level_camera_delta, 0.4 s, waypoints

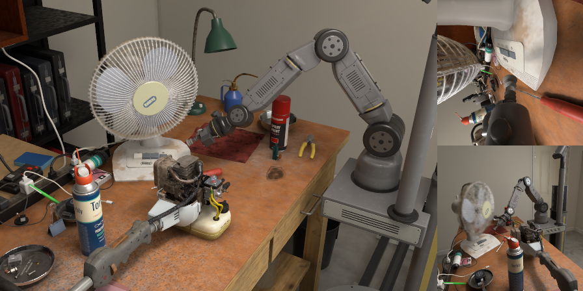R -91 767 1444, -85 52 5, 51 80 31, 40. Base. Camera 868, 1 47 88, 100 -1 0

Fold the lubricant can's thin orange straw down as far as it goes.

R561391468491486502500
